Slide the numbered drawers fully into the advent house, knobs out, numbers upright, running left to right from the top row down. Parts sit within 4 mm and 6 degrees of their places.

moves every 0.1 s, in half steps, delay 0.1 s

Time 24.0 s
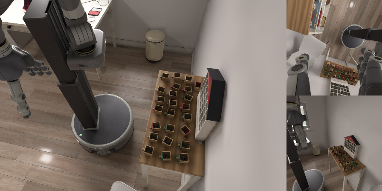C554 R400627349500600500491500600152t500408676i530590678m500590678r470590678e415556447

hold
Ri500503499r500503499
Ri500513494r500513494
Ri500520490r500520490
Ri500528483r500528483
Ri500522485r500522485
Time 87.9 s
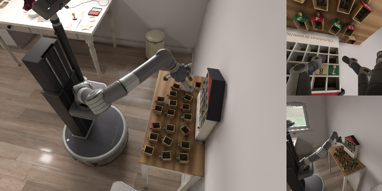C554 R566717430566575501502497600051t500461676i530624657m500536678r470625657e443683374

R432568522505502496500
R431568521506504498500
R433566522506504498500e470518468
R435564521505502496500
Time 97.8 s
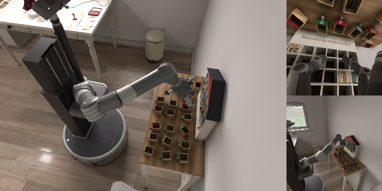C554 R568721409564577498503500600051t500462676i530625657m500536678r470624657e437688366

R462538584503512501500e506478521
R464538583503512501500e513480525
R463538581503512501500e517480530
R462538584503512501500e521480535
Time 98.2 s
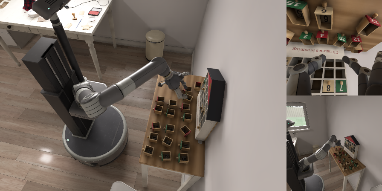C554 R560730427564576493513498599051t500462676i530625657m500536678r470624657e438683370

R464538583502512499500e525480540
R466536582502512499500e528482543
R465536580501512502500e531484546
R471530568501508502500
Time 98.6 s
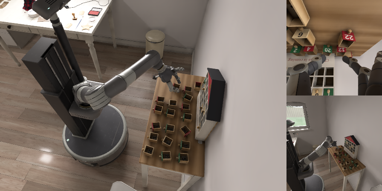C554 R552738445564576488523496597051t500462676i530625657m500536678r470624657e443679379

R480520545502506499500
R487510524
hold
hold
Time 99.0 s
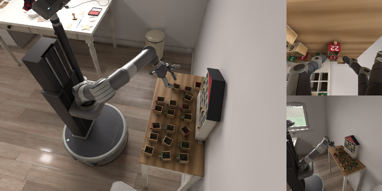C554 R547743456563576485528495596051t500462676i530625657m500536678r470624657e448677386

R502500499
hold
R500508500
R501522497500502500500
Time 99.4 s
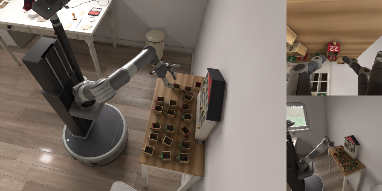C554 R547743457563576486527495596051t500462676i530625657m500536678r470624657e448677386

R503532497
R502534499
R500526500t500505500m500494500
R501512502
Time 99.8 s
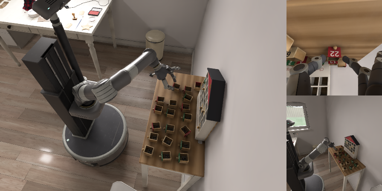C554 R548749456563576485529496596051t500462676i530625657m500536678r470624657e450678386

R500504500
Rt500505500m500494500
Rt500501500m500497499
Rt500503499i500497503m500494498r500496503
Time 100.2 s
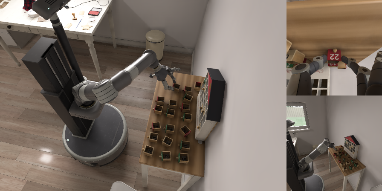C554 R548751456563576485528495596041t500467676i530625657m500531679r470624657e450679386

Ri500494505r500495505
R499500498t500504499i500493506m500493498r500494505
Ri500494505m500494499r500493505e503506497
R500500500i500494504r500492506
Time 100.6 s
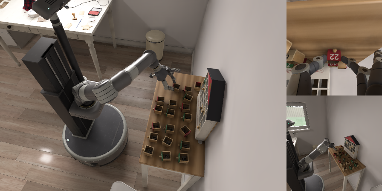C554 R548751456563576485528495596040t500466676i530619662m500530678r470619662e450679386

R501500502i500496503r500493505
R501492502i500497502
R500476500i500495503r500495504
R499460498
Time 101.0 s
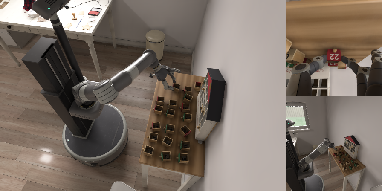C554 R548750456563576485528496596041t500466676i530614666m500530678r470611667e450679386

R501446496
R505450479500496500500i500498501r500499500e478494487
R511464454500492500500e475508465
R517480428500490500500e468518448
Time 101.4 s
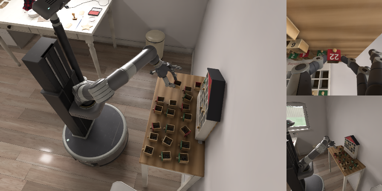C554 R548739453563576486526495596041t500466676i530609669m500530678r470608669e446676385

R521482412499488498500e461524440
R522482403499488498500e458530436
R522482403499486498500e459534440
R522482403499486498500e461534446
